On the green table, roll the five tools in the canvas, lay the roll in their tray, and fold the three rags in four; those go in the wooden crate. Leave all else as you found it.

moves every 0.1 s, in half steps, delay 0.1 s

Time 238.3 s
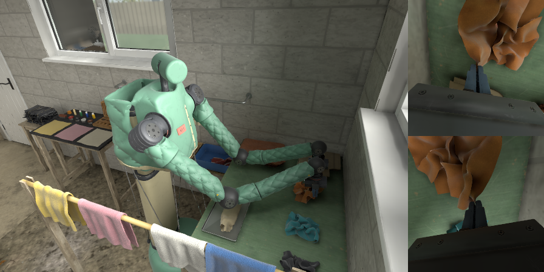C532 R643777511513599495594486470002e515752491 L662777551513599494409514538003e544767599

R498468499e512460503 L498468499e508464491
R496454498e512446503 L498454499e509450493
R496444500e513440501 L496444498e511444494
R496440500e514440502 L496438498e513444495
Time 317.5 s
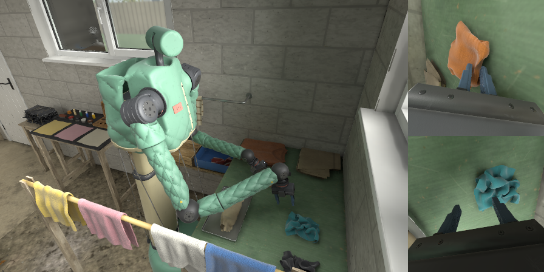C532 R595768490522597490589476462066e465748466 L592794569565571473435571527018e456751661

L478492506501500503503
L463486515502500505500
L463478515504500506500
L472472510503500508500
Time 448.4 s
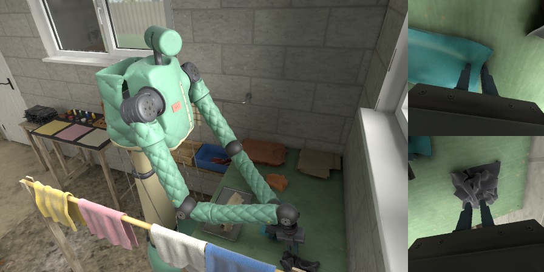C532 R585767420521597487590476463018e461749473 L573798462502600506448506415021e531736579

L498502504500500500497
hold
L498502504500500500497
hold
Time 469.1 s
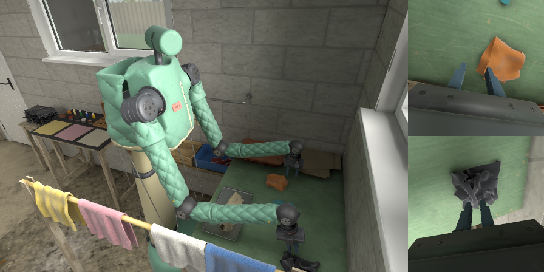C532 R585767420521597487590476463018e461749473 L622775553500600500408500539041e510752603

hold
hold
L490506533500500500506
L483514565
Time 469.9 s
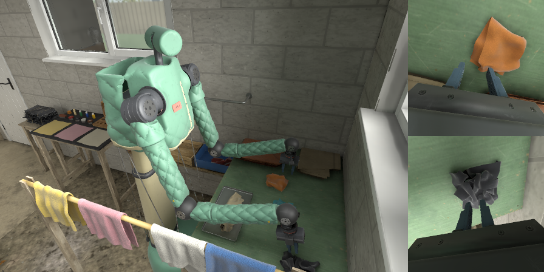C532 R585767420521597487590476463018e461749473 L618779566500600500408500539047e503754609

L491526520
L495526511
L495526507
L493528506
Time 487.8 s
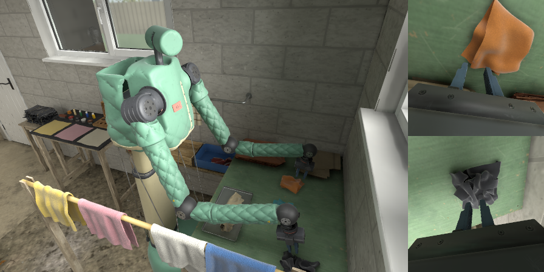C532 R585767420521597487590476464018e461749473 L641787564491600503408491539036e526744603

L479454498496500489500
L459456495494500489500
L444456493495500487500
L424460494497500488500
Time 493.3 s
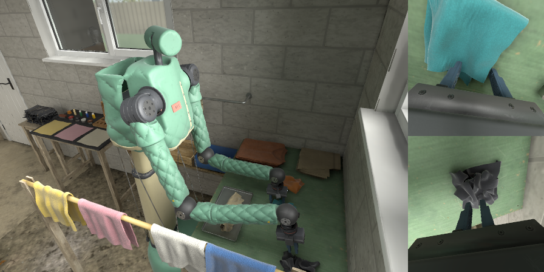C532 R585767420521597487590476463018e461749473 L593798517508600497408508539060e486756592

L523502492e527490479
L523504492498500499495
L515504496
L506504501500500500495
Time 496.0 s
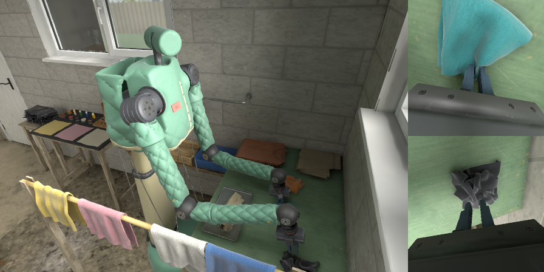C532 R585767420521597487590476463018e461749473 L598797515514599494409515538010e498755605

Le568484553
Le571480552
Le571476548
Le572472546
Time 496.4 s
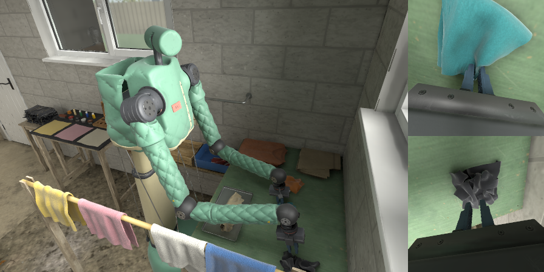C532 R585767420521597487590476463018e461749473 L598797515514599494409515538010e510752617

Le571470542
Le572466540
L499502502e570464534
Le572462531
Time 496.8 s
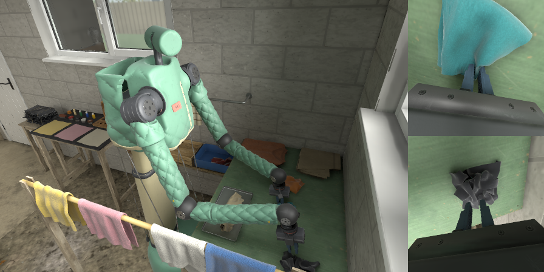C532 R585767420521597487590476463018e461749473 L598797515514599494409515538010e523746626

Le569460527
Le570456526
Le567454520
Le566454518
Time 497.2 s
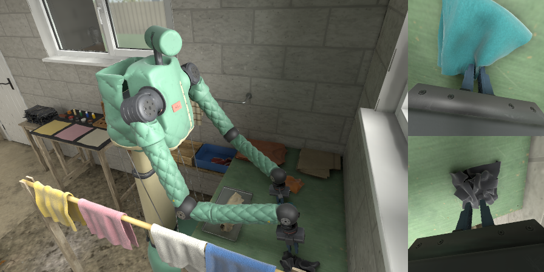C532 R585767420521597487590476464018e461749473 L598797515514599494409515538010e537738633

Le566452513
Le563450510
Le561448505
Le560448502
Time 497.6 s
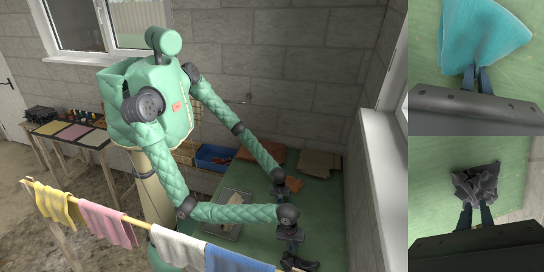C532 R585767420521597487590476464018e461749473 L598797515514599494409515538010e546730637

Le559448499
Le558446497
Le556446491
Le553444488
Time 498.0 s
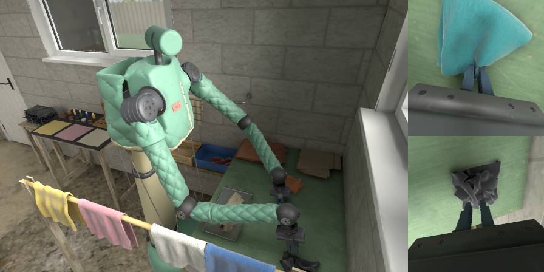C532 R585767420521597487590476464018e461749473 L598797515514599494409515538010e561716639

Le549446486
Le549444482
Le548444479
Le547442477
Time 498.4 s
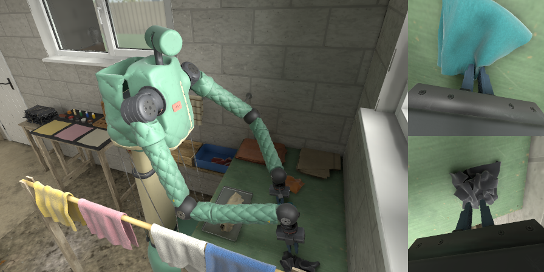C532 R585767420521597487590476464018e461749473 L598797515514599494409515538010e568708638

Le544444473
L497502501e543442471
Le540442467
Le537444464
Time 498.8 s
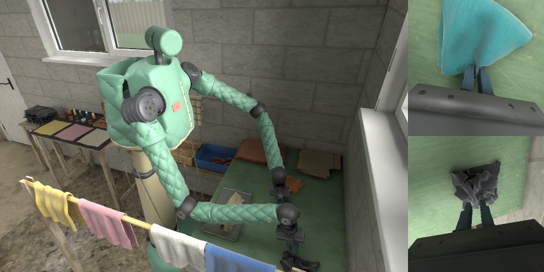C532 R585767420521597487590476464018e461749473 L598797515514599494409516538010e577695635

Le534444462
Le533444460
Le530444456
Le529444452
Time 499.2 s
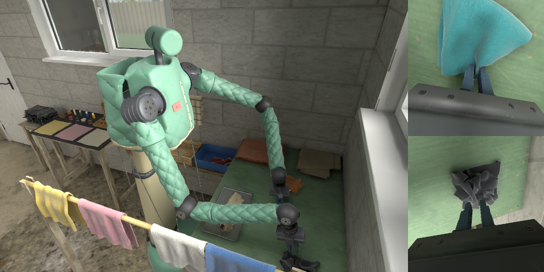C532 R585767420521597487590476464018e461749473 L598797515514599494409516538010e586680628

L497500501502500501500e526444450
L497484501506500501500e519456456
L499468497511500500500e512468466
L499454493513500499500
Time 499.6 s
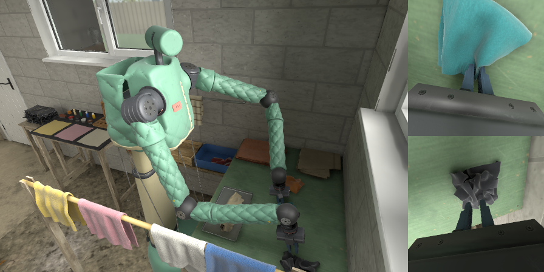C532 R585767420521597487590476464018e461749473 L598795515514599496409514538009e591669622

L499450493513500499500
L502444490516500498500
L503446488519500497500
L503442484519500495500
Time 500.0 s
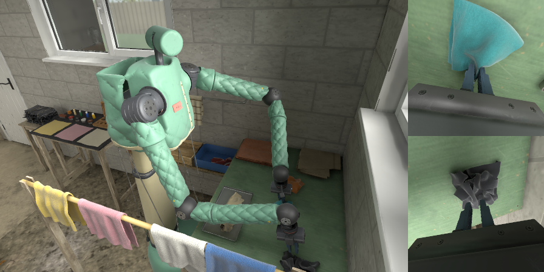C532 R585767420521597487590476464018e461749473 L598787514515599505409512540009e593664618

L503442484519498495500e507468444
L504440486519498495500e506466446
L501440492519500495500e504468450
L501436498519500495500e504468460
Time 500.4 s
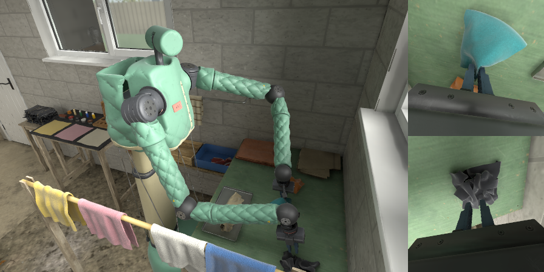C532 R585767420521597487590476464018e461749473 L600774510518596520409509540009e595655607

L501432503518498495500e504466465
L500432504518498495500e503466467
L500434504519500497500
L499440506519500497500
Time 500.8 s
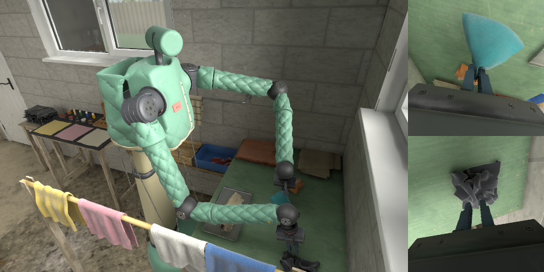C532 R585767420521597487590476464018e461749473 L600762510521593531409507541009e596648603

L501442507517498496500
L498452510512498497500
L498458514510500498500
L495464526508500497500
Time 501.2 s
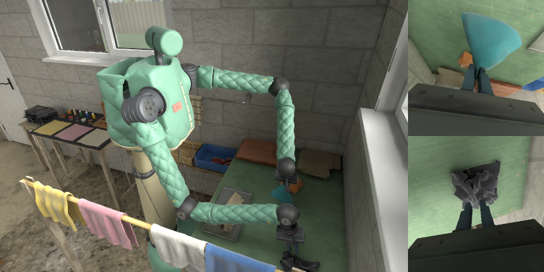C532 R585767420521597487590476463018e461749473 L600750512523588542409505541009e596640600

L493464536506500496500e503480512
L492468544505500498500e504480521
L491472551505500498500e504480526
L490478559505500498500
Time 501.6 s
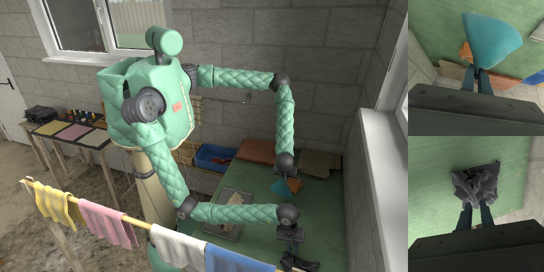C532 R585767420521597487590476463018e461749473 L599744519525585546409504541009e598634605

L491482557505500498500
L494488539
hold
hold
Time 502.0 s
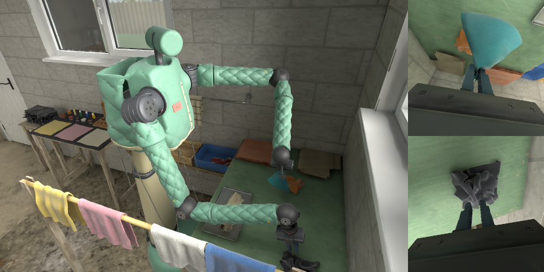C532 R585767420521597487590476463018e461749473 L598741528526584548409505542009e598632611

hold
hold
hold
L496496500
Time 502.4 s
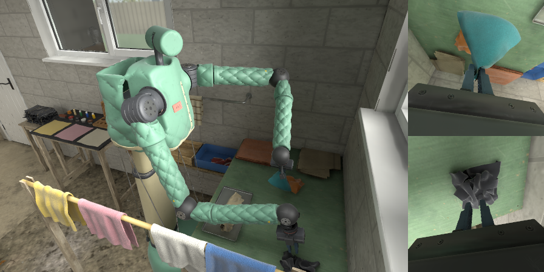C532 R585767420521597487590476464018e461749473 L598741528526584548409504541009e598632611

hold
hold
hold
hold
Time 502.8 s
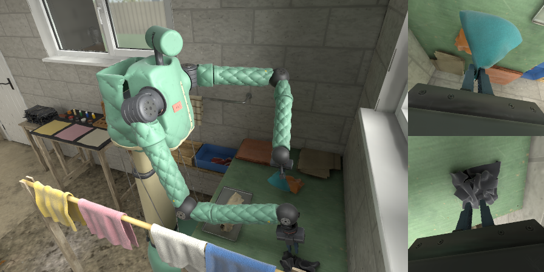C532 R585767420521597487590476464018e461749473 L598741528526584548409504541009e598632611

L509504489495506491500
L518508477487510484500
L523510471485514480500
L524510469483516479500
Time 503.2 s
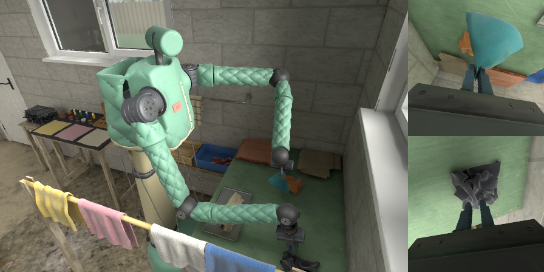C532 R585767420521597487590476464018e461749473 L601742525534584542412513545009e598633610

L524508469483516478500e499502487
L523508471483514479500e499502487
L523508471483514479500
L523508473485514480504
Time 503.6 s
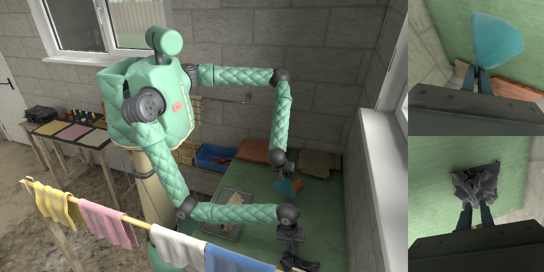C532 R585767420521597487590476464018e461750473 L606745518550582528420531551009e598632608

L514502482490510487500
hold
hold
hold
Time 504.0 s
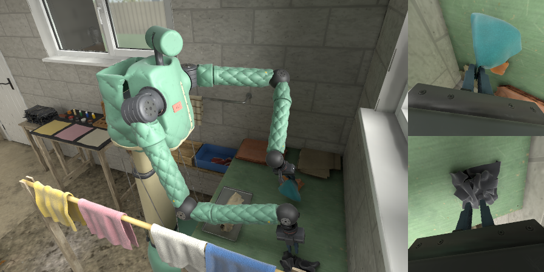C532 R585767420521597487590476464018e461750473 L609746515557580520426540554009e598633608

hold
hold
hold
L497498501
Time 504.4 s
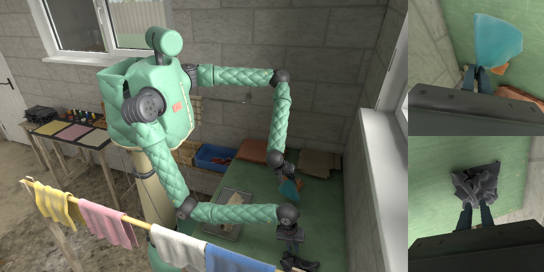C532 R585767420521597487590476464018e461750473 L609746515557580520426540554009e598633608

hold
hold
hold
hold
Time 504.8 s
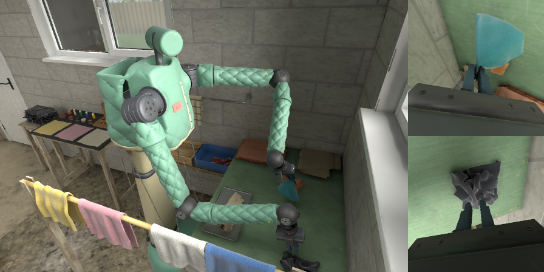C532 R585767420521597487590476463018e461750473 L609746515557580520426540554009e598633608

hold
hold
hold
hold
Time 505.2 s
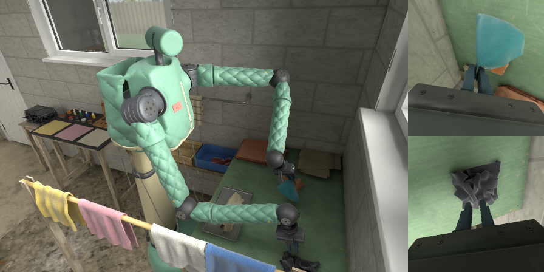C532 R585767420521597487590476464018e461750473 L609746515557580520426540554009e598633608

hold
hold
hold
hold
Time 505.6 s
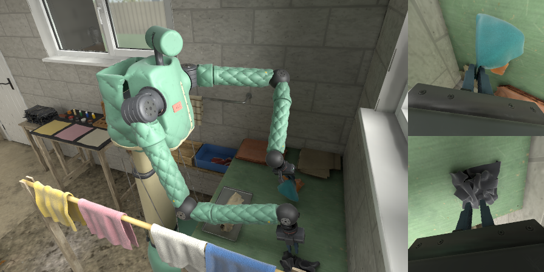C532 R585767420521597487590476464018e461750473 L609746515557580520426540554009e598633608

hold
hold
hold
hold
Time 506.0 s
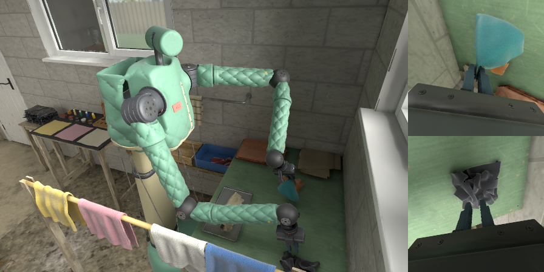C532 R585767420521597487590476464018e461750473 L609746515557580520426540554009e598633608

Le498522504
Le498546521
Le495570533
Le490586537
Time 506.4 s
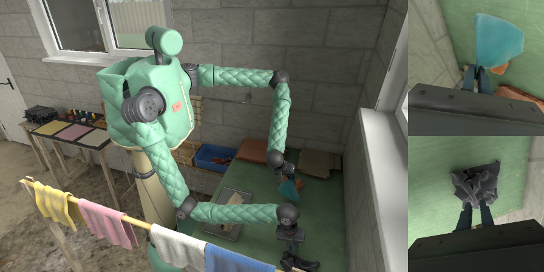C532 R585767420521597487590476464018e461750473 L609746515557580520425540554009e597640613

L499498502499500497500e487588536
Le485584530
Le482582527
Le480580526
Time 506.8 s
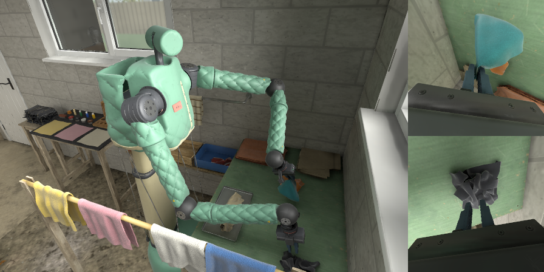C532 R585767420521597487590476464018e461749473 L609746515557580520426540553009e595656621

Le477580523
Le474578519
L499496502e471578516
Le470576513
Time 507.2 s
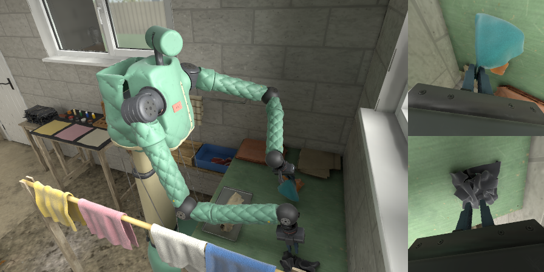C532 R585767420521597487590476464018e461749473 L609746515557580520426540553009e590672626

L497498501e467576510
Le466574507
Le463572504
Le462572501
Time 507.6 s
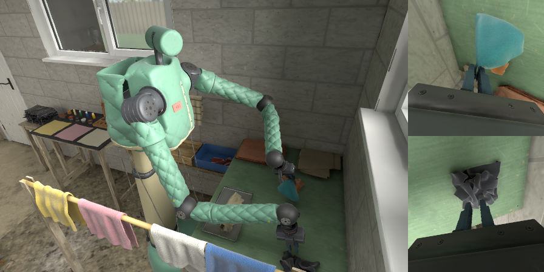C532 R585767420521597487590476464018e461749473 L609746515557580520426540553009e583687630

Le459572500
Le458572497
Le455570494
Le456566492
